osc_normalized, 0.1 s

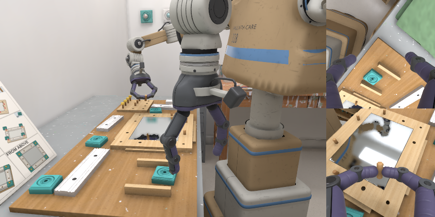R 397 -252 118, -13 77 -63, 99 16 0, 4, tips 0 -12 130, 0 9 131. L 356 348 171, 0 -1 -100, 91 41 0, 80, tips 0 48 146, 0 -48 146. Base. Camera 465 691 374, -14 -94 -30, -99 16 -3

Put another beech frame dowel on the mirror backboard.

[-0.010, -0.012, -0.003, 0.043, 0.001, -0.101, 1.00, 0.000, 0.008, -0.002, 0.000, 0.000, 0.000, 0.000, 0.000, 0.000, 0.000, 0.000, 0.000, -0.27, 0.000, 0.000, 0.000, 0.000, 0.000, 0.000, 0.000, 0.000, 0.000]
